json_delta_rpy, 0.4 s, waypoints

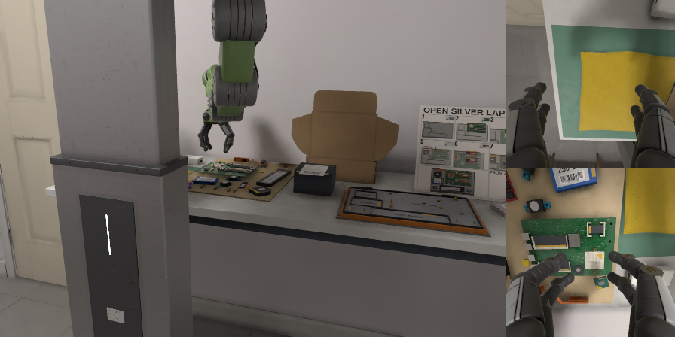R 521 62 891, -2 -1 -100, 0 100 -1, 62, tips 18 -43 147, 18 35 147, -18 35 147, -18 -35 147. L 407 387 935, 0 0 -100, 5 -100 0, 126, tips 18 74 147, 18 -74 147, -18 -74 147, -18 74 147. Base. Camera -844 -563 1220, 91 32 -26, 33 -94 1

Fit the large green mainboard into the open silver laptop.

{"right": {"position": {"x": 18.4, "y": 9.0, "z": -27.3}, "rotation": {"roll": 0.5, "pitch": -0.9, "yaw": 0.0}, "grip": 0.30, "thumb": {"thumb_x": 0.0, "thumb_y": 14.2, "thumb_z": -0.5}, "index": {"index_x": 0.0, "index_y": -11.6, "index_z": -1.5}, "middle": {"middle_x": 0.0, "middle_y": -11.6, "middle_z": -1.5}, "ring": {"ring_x": 0.0, "ring_y": 11.7, "ring_z": -1.5}}, "left": {"position": {"x": -0.3, "y": -1.0, "z": 0.9}, "rotation": {"roll": 0.0, "pitch": 0.3, "yaw": -0.5}}, "base": {"forward": -0.4, "left": -0.1, "turn_left": 0.0}}
